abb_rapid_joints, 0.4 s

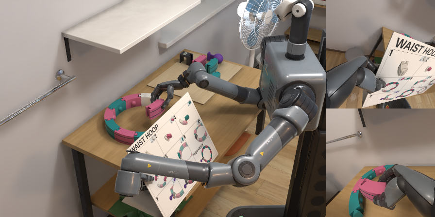R joints -7 13 -9 129 10 -63 66, 551 -196 124, 41 62 -67, 83 -55 0, 32, tips 17 21 123, 26 69 125, 6 70 125, -15 70 121. L joints 45 48 -15 60 97 -104 13, 581 301 148, -67 -55 -50, -74 44 51, 0, tips 17 -39 124, 24 -52 125, 6 -53 124, -13 -54 121. Torso joints 613. Camera 510 1409 1205, 1 -82 -57, -100 0 -2
T_ROB_R: MoveAbsJ [-6.6,12.6,-8.7,129.4,9.7,-62.7,65.5], vmax, fine, tool0;
T_ROB_R: g_MoveTo 32.2;
T_ROB_R: Set_thumb [16.7,20.8,123.4];
T_ROB_R: Set_index [25.6,69.4,124.6];
T_ROB_R: Set_middle [5.6,69.7,124.6];
T_ROB_R: Set_ring [-14.6,69.7,121.0];
T_ROB_L: MoveAbsJ [45.2,47.8,-14.9,60.4,96.9,-103.8,13.2], vmax, fine, tool0;
T_ROB_L: g_MoveTo 0.0;
T_ROB_L: Set_thumb [17.3,-39.1,123.7];
T_ROB_L: Set_index [23.9,-52.0,125.4];
T_ROB_L: Set_middle [5.6,-53.1,124.1];
T_ROB_L: Set_ring [-13.2,-53.9,120.9];
Set_torso [613.0];

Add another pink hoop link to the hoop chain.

T_ROB_R: MoveAbsJ [-13.1,12.6,-25.4,130.9,-16.0,-60.1,86.5], vmax, fine, tool0;
T_ROB_R: g_MoveTo 17.3;
T_ROB_R: Set_thumb [19.9,54.8,111.8];
T_ROB_R: Set_index [23.6,50.4,118.8];
T_ROB_R: Set_middle [5.6,58.7,121.4];
T_ROB_R: Set_ring [-14.6,64.0,119.4];
T_ROB_L: MoveAbsJ [45.1,47.8,-14.9,60.5,96.8,-103.8,13.4], vmax, fine, tool0;
T_ROB_L: Set_thumb [24.1,-71.1,107.7];
T_ROB_L: Set_index [21.9,-30.0,115.0];
T_ROB_L: Set_middle [5.6,-45.3,120.2];
T_ROB_L: Set_ring [-14.2,-50.7,119.7];
Set_torso [613.8];
